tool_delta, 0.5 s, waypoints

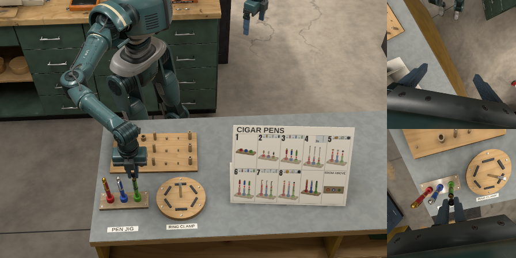R -225 1266 954, 0 100 0, 100 0 2, 13. L 225 1066 1539, 0 100 0, 58 0 81, 110. Base. Camera 1441, -1 74 68, 100 1 0

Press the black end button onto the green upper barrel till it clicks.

R504499514500500500487 L500500500 B500500500
